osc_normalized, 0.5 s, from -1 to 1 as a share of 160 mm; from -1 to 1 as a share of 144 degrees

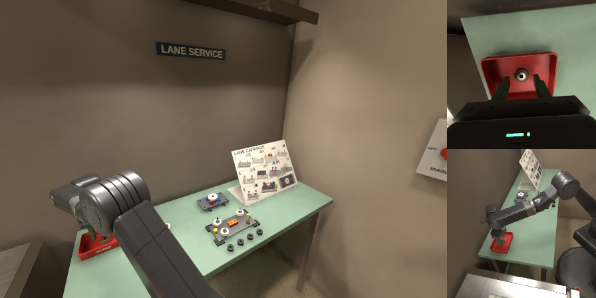R 292 644 42, 0 0 -100, 74 -67 0, 50. Base. Camera -80 30 606, 90 27 -35, 29 -96 0

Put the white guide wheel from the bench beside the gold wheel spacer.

[0.197, -0.285, 0.294, 0.000, 0.000, 0.000, 0.10, 0.000, 0.000, 0.000]
